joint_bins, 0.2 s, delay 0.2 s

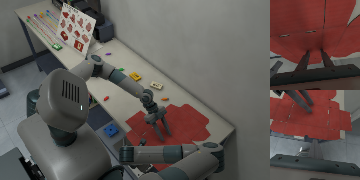R joints 70 10 -122 136 -148 103 -46, 373 -41 867, 47 -4 -88, -1 -100 3, 0. L joints 71 33 -104 94 -79 32 -44, 571 10 859, 0 -66 -75, 100 -1 0, 48. Torso joints 809. Base. Camera -39 -393 1988, 46 51 -73, 74 -67 1

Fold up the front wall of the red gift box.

127 129 125 121 125 121 125 0 128 128 128 128 128 128 128 95 128 128 128 128
